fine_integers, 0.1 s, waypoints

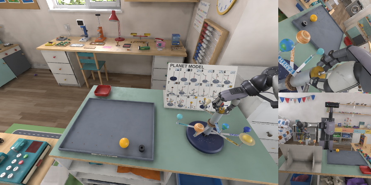R 436 -417 1030, 1 1 -100, 33 94 1, 21, tips 15 22 104, 21 55 105, 6 56 105, -9 35 47. Base. Head -8 41. Camera 133 -14 1436, 75 -10 -65, -14 -99 0
43590,-41745,103025,5252,30922,93,2067,1515,2235,10429,2073,5545,10538,567,5579,10480,-870,3544,4722,0,0,0,-1391,7137

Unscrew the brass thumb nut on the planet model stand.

43733,-41805,102948,5656,30849,-28,637,1365,3585,9978,1923,4795,10288,517,4929,10230,-870,3644,4723,58,-22,5,-1391,7137
